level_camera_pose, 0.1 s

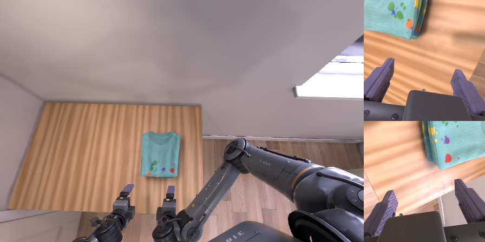R -46 789 -59, 1 90 45, 3 -45 89, 94. L -225 789 -53, 1 90 44, -2 44 -90, 94. Base. Camera 956, 0 93 36, 100 0 0
R488697235501590545503455589094 L444697237501590544498544410094 B500500500

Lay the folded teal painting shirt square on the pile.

R488696235501590543503457590094 L443696236501591542498542409094
